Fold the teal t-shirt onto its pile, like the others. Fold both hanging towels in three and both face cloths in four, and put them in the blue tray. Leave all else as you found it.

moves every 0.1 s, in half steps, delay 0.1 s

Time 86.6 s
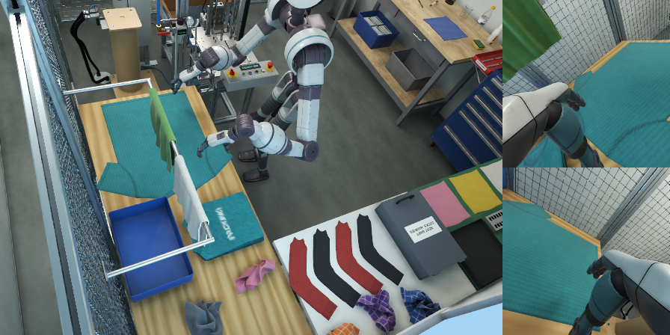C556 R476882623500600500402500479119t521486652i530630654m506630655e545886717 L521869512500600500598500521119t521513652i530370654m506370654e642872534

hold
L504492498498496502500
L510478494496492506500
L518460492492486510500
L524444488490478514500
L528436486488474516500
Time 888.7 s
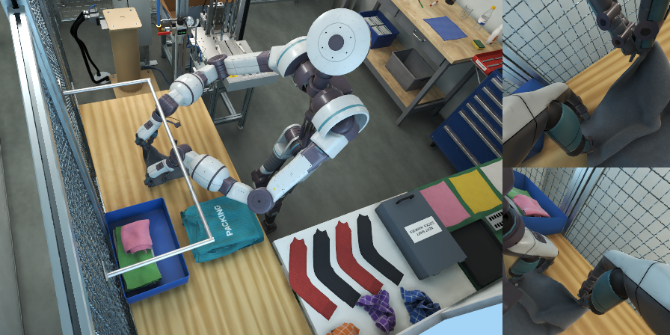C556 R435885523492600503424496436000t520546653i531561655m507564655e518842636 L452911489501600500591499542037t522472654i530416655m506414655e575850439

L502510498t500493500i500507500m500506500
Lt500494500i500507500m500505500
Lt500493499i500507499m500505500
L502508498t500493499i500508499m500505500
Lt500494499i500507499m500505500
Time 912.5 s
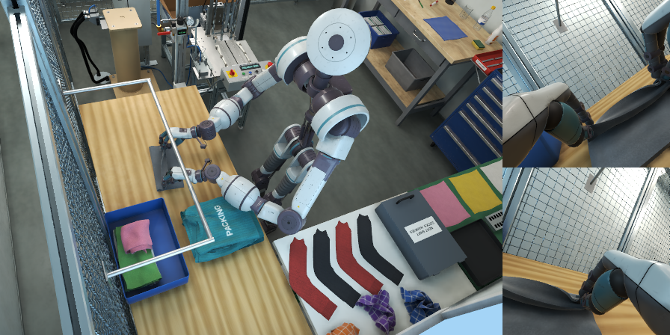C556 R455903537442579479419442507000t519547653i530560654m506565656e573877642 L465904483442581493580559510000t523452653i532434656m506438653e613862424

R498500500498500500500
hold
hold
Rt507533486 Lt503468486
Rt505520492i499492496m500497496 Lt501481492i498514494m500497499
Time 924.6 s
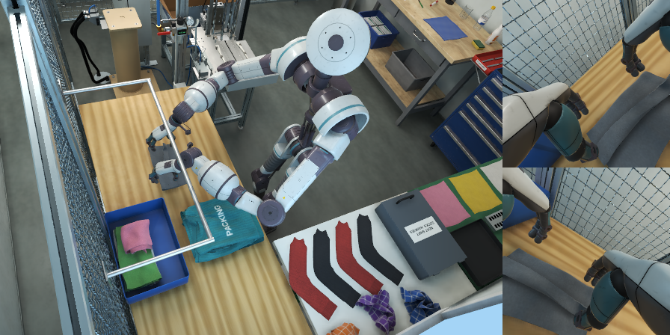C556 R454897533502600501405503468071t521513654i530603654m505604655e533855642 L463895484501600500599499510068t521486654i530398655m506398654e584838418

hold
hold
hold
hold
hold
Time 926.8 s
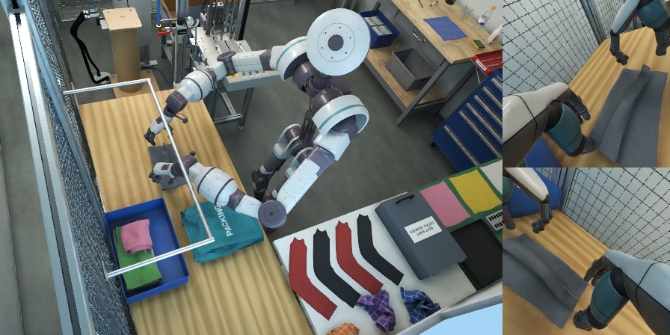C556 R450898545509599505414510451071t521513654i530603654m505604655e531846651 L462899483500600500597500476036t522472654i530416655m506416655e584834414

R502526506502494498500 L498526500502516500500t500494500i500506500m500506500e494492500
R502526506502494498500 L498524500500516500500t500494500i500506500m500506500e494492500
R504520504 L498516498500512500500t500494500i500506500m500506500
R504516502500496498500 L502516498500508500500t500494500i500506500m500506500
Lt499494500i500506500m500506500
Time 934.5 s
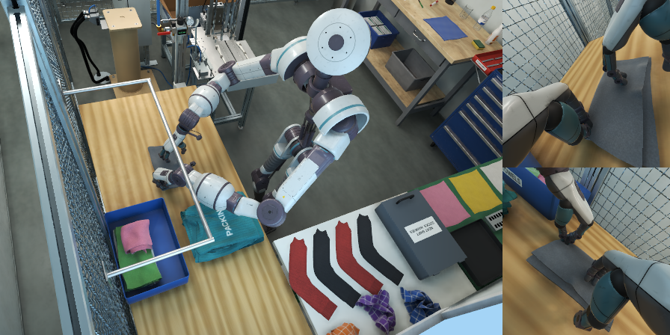C556 R471909527511599507418514445071t521513654i530603654m505604655e535856642 L461911483500600500592500461000t520447652i529437654m507440653e583835416

R496456510496500506500 L504468500500514500500t502521502i501476501m499473503
R496454520494498508500 L506468502500520500500t503525503i501474502m500469504
R488458536494496510500 L510472506500524500500t501530503i500480501m500481500
R481464550492496510500 L514480510500528498500t500518500i500487499m500488498
R475468558492496510500 L516486514500528498500i500493499
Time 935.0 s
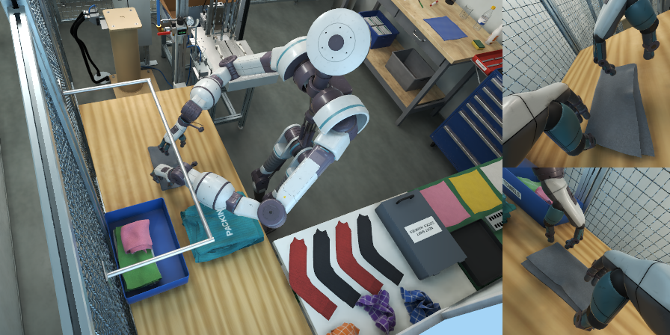C556 R468897532504600503418505443071t521513654i530603654m505604655e535852649 L463903483500600500584500446043t522473654i530411655m506410655e582830414

R473470560492496510500 L516486514500526498500m500496500
R473470562492496510500 L518490514500524498500
R473472562492496510500 L518490514500524500500
R473472562492496510500 L516494514500524500500
R473472562492496510500e515444560 L514498512500526498500
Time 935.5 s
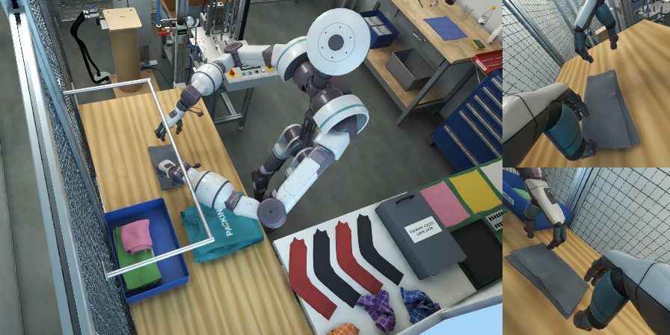C556 R461889548494600496420493440071t521513654i530603654m505604655e540841666 L468900487500600499569500427054t522479653i530405655m506405655e581828412

R473472562492496510500 L514500512502526498500
R473472564492498510500 L514504512502526498500
R473472562492498510500 L514508512500526498500
R475472560492496510500 L512508512500526500500e488498510
R479478550492496508500 L510510508500522500500
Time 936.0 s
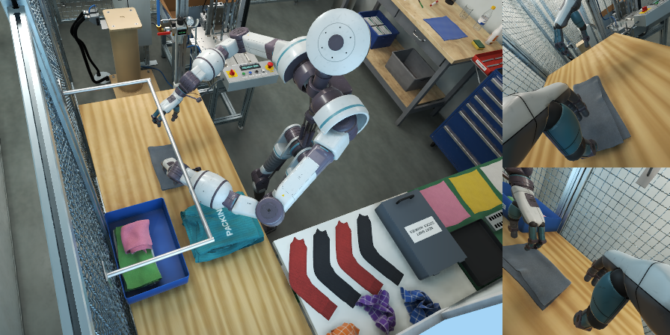C556 R454881564485598489424481438071t521513654i530603654m505604655e545827681 L471901491500600500549500413054t522479653i530405655m506405655e580828414

R484486536494498506500 L508510506500516498500
R492496520 L504508504500508498500
hold
hold
hold
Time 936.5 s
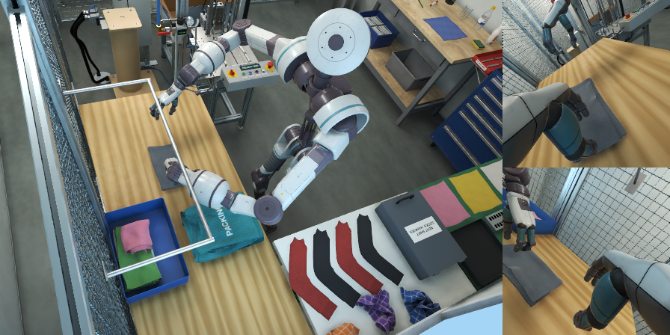C556 R451878570481597485425476438071t521513654i530603654m505604655e547818687 L473902492500600500540500408054t522479653i530405655m506405655e578828416

hold
hold
L500506502t500498500
L498514502t500494500i500503500m500502500
L498522504t500498500i500501500
L496522506t500497500i500502500
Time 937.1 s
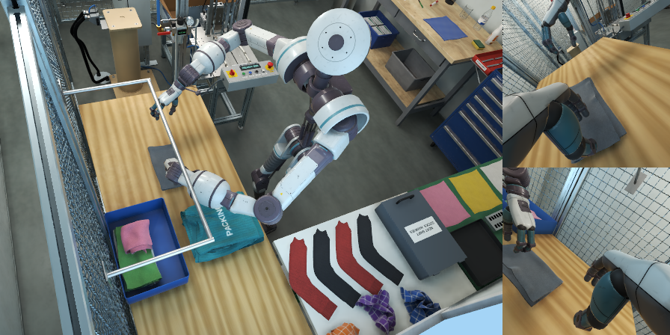C556 R451878570482597485425476438071t521513654i530603654m505604655e547818687 L472904492500600500540500408050t522476653i530407655m506406655e578829416

L496520508502500500500t500501500m500501500
L498516506
hold
L500502500
hold
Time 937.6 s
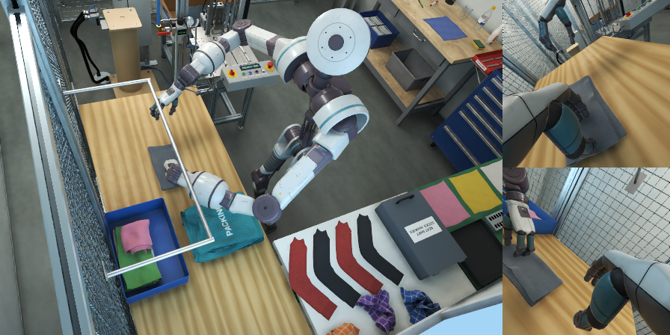C556 R451878570482597485425476438071t521513654i530603654m505604655e547818687 L472908493500600501540500408049t522476653i530408655m506407655e577832419

hold
hold
L500506500
L500512500
L500518500
L500516500
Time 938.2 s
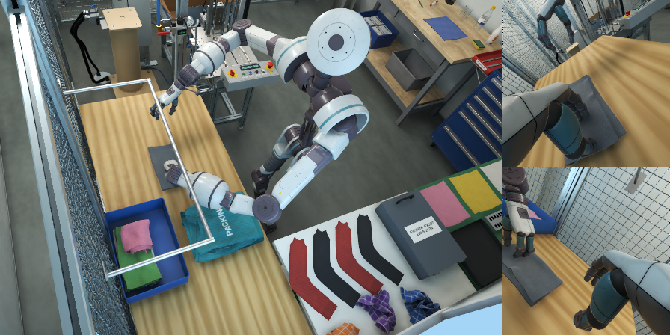C556 R451878570482597485425476438071t521513654i530603654m505604655e547818687 L472909493500600501540500408049t522476653i530408655m506407655e577832419

L500514500
L500512500
Lt499500500i500499500
hold
L500508498
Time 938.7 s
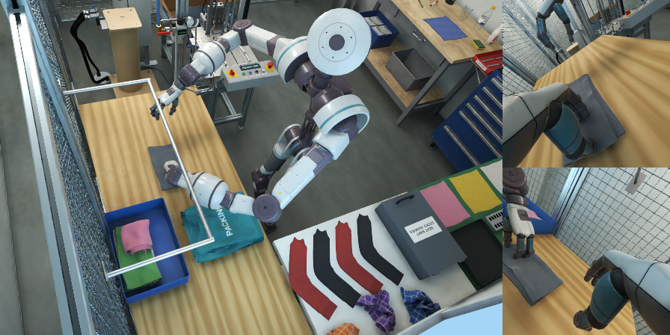C556 R451878571482597485425476438071t521513654i530603654m505604655e547818687 L472911493500600501540501408049t522477653i530408654m506408654e577833420

hold
Lt499500501
Li500498501
hold
Lt499500500m500499501
L500508500i500498500
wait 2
Lt500495500i500504500m500503500
L500506498t500494500i500505500m500505500
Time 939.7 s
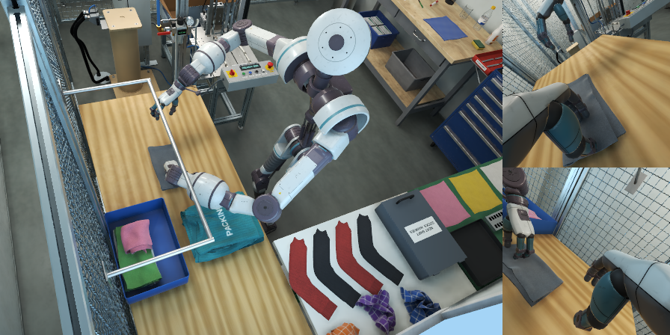C556 R451878570482597485425476438071t521513654i530603654m505604655e547818687 L472911493500600501540501408049t522477654i530407655m506408655e577833420

Li500505500m500505500
L502508498t500494500i500506500m500505500
Lt500494500i500506500m500505500
Li500506500m500505500
L500510498t500494500i500506500m500505500
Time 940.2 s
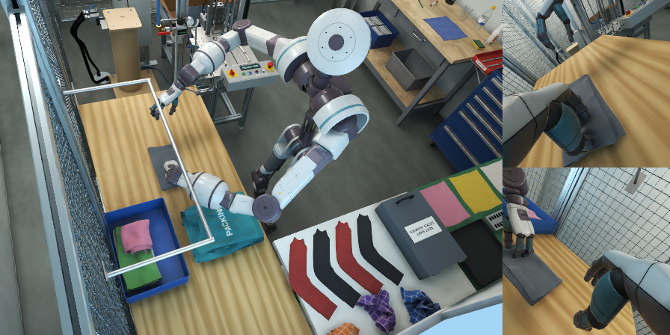C556 R451878570481597485425476438071t521513654i530603654m505604655e547818687 L472910493500600501540501408036t521470654i530414655m506414655e577833420

Lt500494500i500506500m500505500
Lt500494499i500507499m500505500
Lt500493499i500507499m500505500
L502508498t500493499i500506500m500505500
Li500505500m500505500
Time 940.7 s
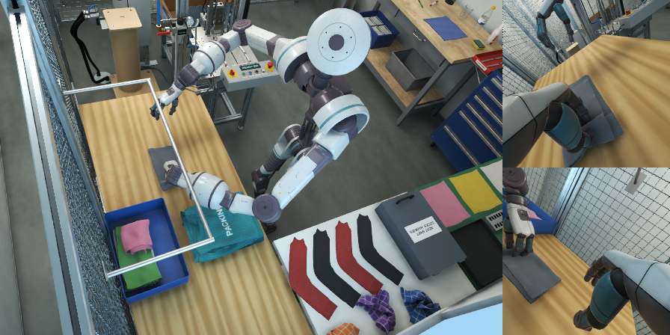C556 R451878571482597485425476438071t521513654i530603654m505604655e547818687 L471911493500600501540501408021t521464653i530423655m506421654e577833420

Lt500495500i500505500m500505500
L502510498t500495500i500507500m500505500
Lt500495500m500505500
Lt500498499i500508499m500505500
L502510498i500503498m500506499
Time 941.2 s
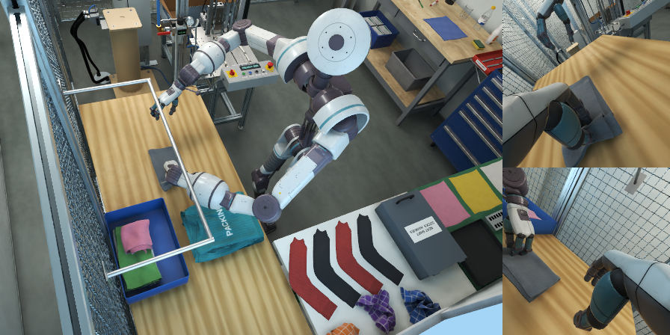C556 R451878571481597485425476438071t521513654i530603654m505604655e547818687 L471910493500600501540501408012t521460654i530428656m506427655e577833420

Li500502499m500506499
Lm500506499
L502508498t501494499i500504499m500501499
Lt501487497i500509497m500503498
Lt502480494i499513495m500505497
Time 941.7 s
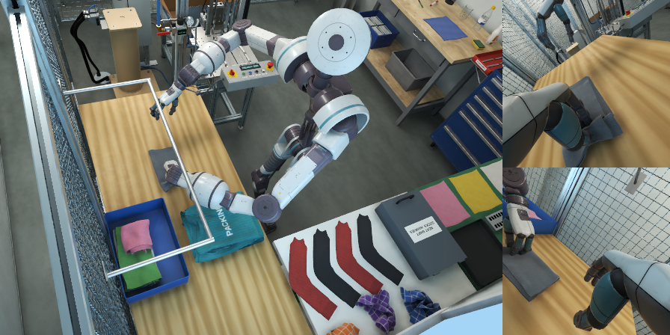C556 R451878570482597485425476438071t521513654i530603654m505604655e547818687 L471910493500600501540501408009t521460653i530431655m506431655e577833420

Lt502479494i499514495m501506497
L502510498
hold
Lt502481494m500506498
hold
hold
L500508498i499514495m500507497
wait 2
L502510498t502480494
hold
L500508498
Li500514494
L500510498m501507497
hold
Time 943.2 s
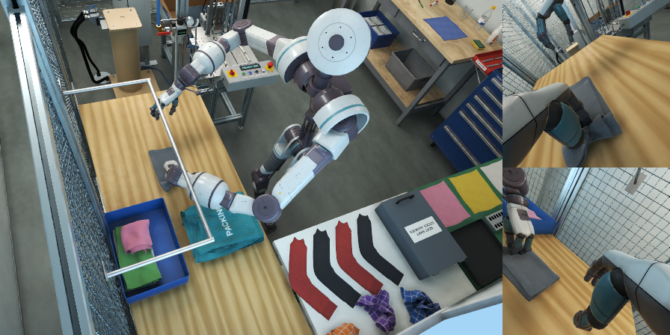C556 R451878570481597485425476438071t521513654i530603654m505604655e547818687 L472910493500600501540501408005t521457653i529432655m506433654e577833420

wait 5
L502508498
hold
hold
hold
L500510498
hold
hold
R498498500 L500488500502500502500i500515495
L500476502502498502500
L502460504504496502500
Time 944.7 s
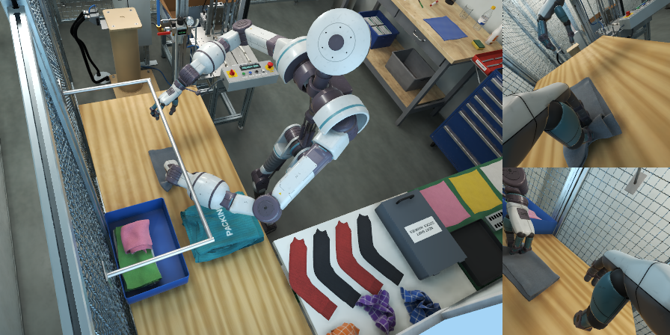C556 R451878571482597485425476438071t521513654i530603654m505604655e547818687 L472909493499600501540502409004t521457653i530432655m506433654e578833419

L504446506506496504500t502480493m500507497
L506438508508496504500
L506438508506494502500t502479493e510478476
L508438510506490502500e512478474
L508438510508486504500i499515494e518480472
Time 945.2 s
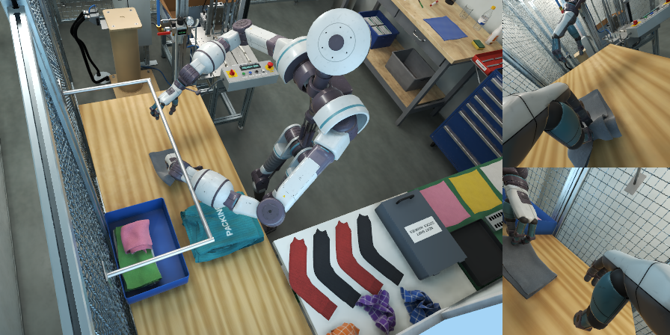C556 R451878570481597485425476438071t521513654i530603654m505604655e547818687 L472894495496600506545507411004t521457653i530433655m505434654e581829414

L512442512508484504500
L514440512506486504500
L516438514506486502500
R500502500 L516440512506486502500m501507497
L518442510506486502500
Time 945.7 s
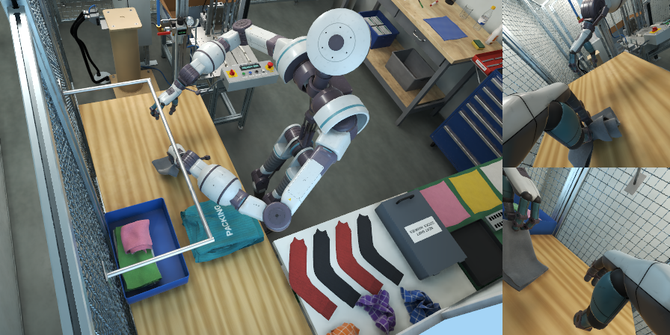C556 R451878570481597485425476438071t521513654i530603654m505604655e547818687 L476877499492599510556513419003t521457653i531433655m505433655e585824407

L520442508506484504500
L522440506506482504500
L524440506506480504500e522482476
L526442504504478504500
L526442506504478504500
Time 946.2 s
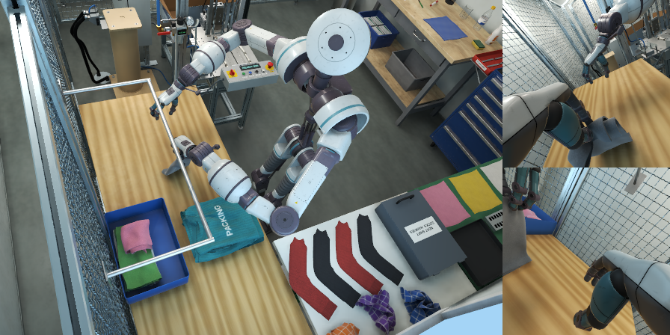C556 R451878570482597485425476438071t521513654i530603654m505604655e547818687 L481861501486598513569519430003t520457653i531433655m506433655e591820401

L528444504504478504500
L530446504504478504500
L528458504504482502500
L520470502502486502500
L510486502
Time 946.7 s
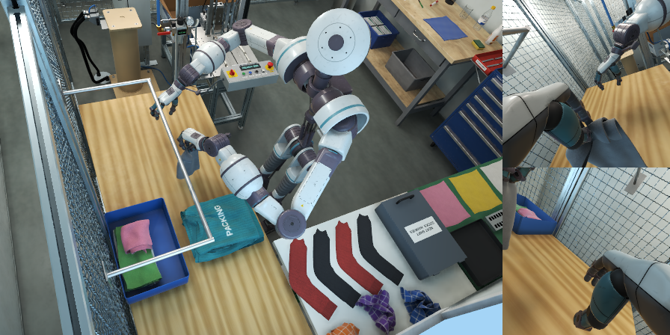C556 R451878570481597485425476438071t521513654i530603654m505604655e547818687 L488848502480597513580524445003t519457653i531433655m506433655e597819397

hold
hold
hold
hold
hold
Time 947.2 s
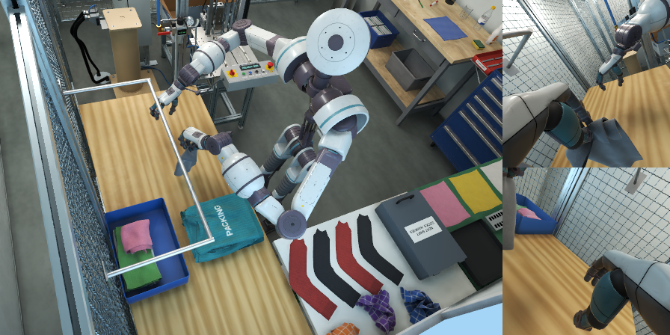C556 R451878570482597485425476438071t521513654i530603654m505604655e547818687 L489847502479597512581524446003t519457653i531433655m506433655e598819397

L502502500
L502504500
hold
hold
hold
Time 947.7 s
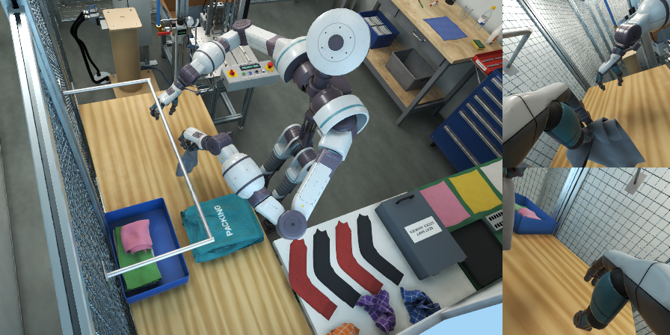C556 R451878570482597485425476438071t521513654i530603654m505604655e547818687 L489847502480597512581524446003t519457653i531433655m506433655e598819397

hold
hold
hold
hold
hold
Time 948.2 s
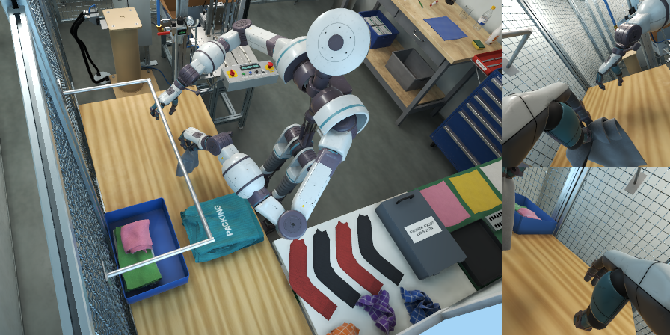C556 R451878570482597485425476438071t521513654i530603654m505604655e547818687 L489847502479597512581524446003t519457653i531433655m506433655e598819397

hold
hold
hold
hold
hold
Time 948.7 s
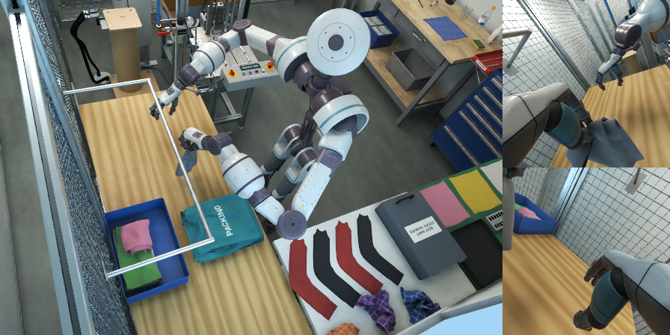C556 R451878570482597485425476438071t521513654i530603654m505604655e547818687 L489847502479597512581524446003t519457653i531433655m506433655e598819397

hold
hold
hold
hold
hold
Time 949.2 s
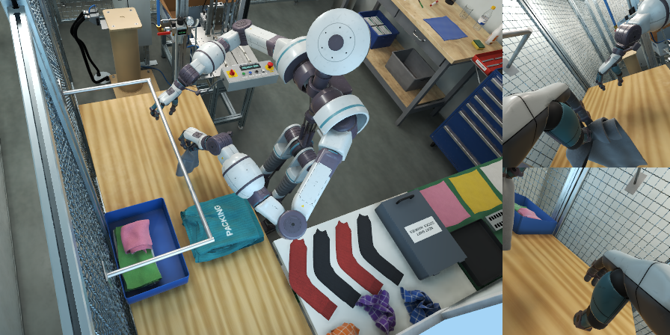C556 R451878570482597485425476438071t521513654i530603654m505604655e547818687 L489847502479597512581524446003t519457653i531433655m506433655e598819397

hold
hold
hold
hold
hold
hold
